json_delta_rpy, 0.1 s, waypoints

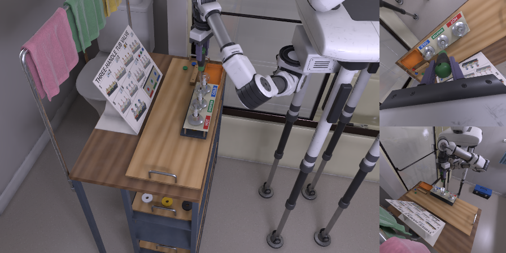R 595 -21 325, 0 0 -100, 57 82 0, 33. Camera 662 1103 1096, -2 -69 -72, -100 1 2

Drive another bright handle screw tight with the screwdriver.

{"arm": {"position": {"x": 0.5, "y": 0.2, "z": 3.5}, "rotation": {"roll": 0.1, "pitch": -0.2, "yaw": -8.3}, "grip": 0.25}}
